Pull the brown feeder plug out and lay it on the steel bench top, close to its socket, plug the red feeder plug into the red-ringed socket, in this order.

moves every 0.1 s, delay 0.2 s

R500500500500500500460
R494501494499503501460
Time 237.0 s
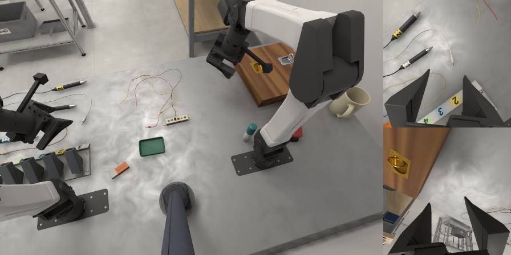C562 R539631380488592538452528417075 L393635333506589545586518452075

R484502484499508502460
R472505472498513504475
R463509463498517505500
R458510460498520506500
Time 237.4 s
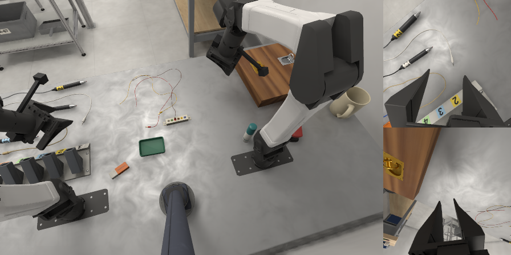C562 R534632376489592537446526420022 L393635333506589545586518452075

R456510462499520506500
R455509465500520507500
R454509463501520508500
R454510461502520509500
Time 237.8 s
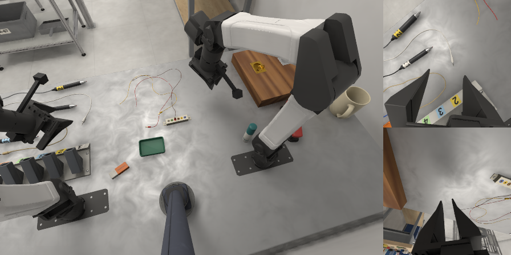C562 R517635361491592538425518437022 L393635333506589545586518452075

R455509461502519509500
R459508465502517509500
R465506471503514509500
R472503478503510508500
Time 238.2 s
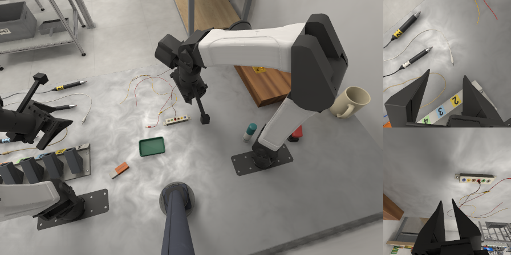C562 R499639346490590542409509460022 L393635333506589545586518452075

R479502484502507506500
R487502489501505504500
hold
R496500500
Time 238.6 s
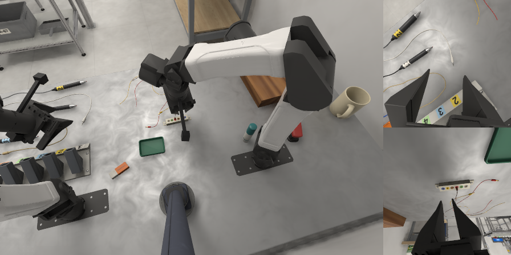C562 R489640338488588546404501473022 L393635333506589545586518452075

R497500501
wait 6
R495504500501500501493
R492510498501500502500
R489515498502501503500
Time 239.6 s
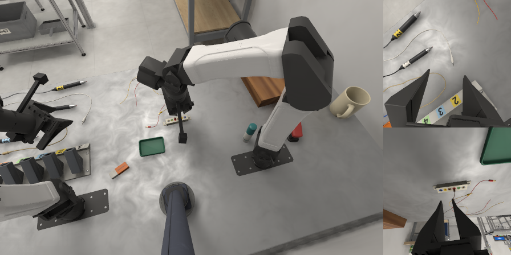C562 R488640337487588546403500474022 L393635333506589545586518452075

R489518500502501504500
R492517503502501503500
R497513505502501502500
R498510504502500502500
